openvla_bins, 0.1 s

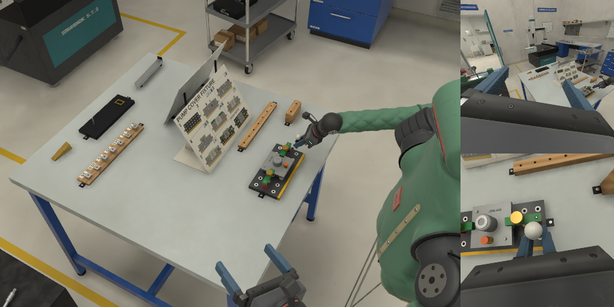R 294 -45 1935, -54 36 76, 39 -68 61, 17. L 32 212 885, -53 -57 63, 83 -17 53, 110. Base. Camera 1491, -3 -67 -74

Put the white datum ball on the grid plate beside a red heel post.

128 131 131 128 128 128 0 128 128 128 128 128 128 255 128 128 128
